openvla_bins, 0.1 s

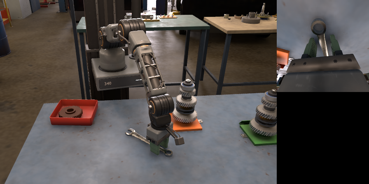R 80 212 931, 0 88 47, -68 35 -65, 42. Base. Camera 636, 0 -88 -47

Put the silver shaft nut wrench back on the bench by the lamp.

128 125 126 128 128 128 113 128 128 128
